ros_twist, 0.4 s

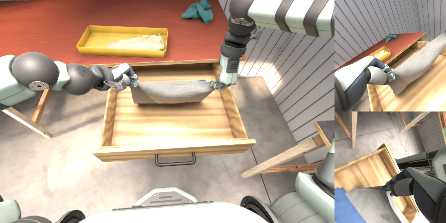R 481 -204 961, 39 17 -90, -91 -8 -41, 0, tips 11 45 101, 17 34 102, 3 45 106, -11 38 102. L 486 72 964, 4 -44 -90, -97 20 -15, 0, tips 12 -37 104, 18 -42 106, 3 -39 106, -11 -38 102. Base. Head -4 58. Camera 123 -4 1370, 53 -4 -85, -7 -100 0

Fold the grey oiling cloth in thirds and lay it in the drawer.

right_twist: {linear: {x: -0.016, y: 0.000, z: -0.009}, angular: {x: 0.00, y: 0.00, z: 0.00}}
right_gripper: {position: 0.000}
right_thumb: {thumb_x: 0.000, thumb_y: 0.000, thumb_z: 0.000}
right_index: {index_x: 0.000, index_y: 0.000, index_z: 0.000}
right_middle: {middle_x: 0.000, middle_y: 0.000, middle_z: 0.000}
right_ring: {ring_x: 0.000, ring_y: 0.000, ring_z: 0.000}
left_twist: {linear: {x: -0.017, y: 0.001, z: -0.010}, angular: {x: 0.00, y: 0.00, z: 0.00}}
left_gripper: {position: 0.000}
left_thumb: {thumb_x: 0.000, thumb_y: 0.000, thumb_z: 0.000}
left_index: {index_x: 0.000, index_y: 0.000, index_z: 0.000}
left_middle: {middle_x: 0.000, middle_y: 0.000, middle_z: 0.000}
left_ring: {ring_x: 0.000, ring_y: 0.000, ring_z: 0.000}
cmd_vel: {linear: {x: 0.000, y: 0.000}, angular: {z: 0.000}}
head: {pan: 0.00, tilt: 0.00}
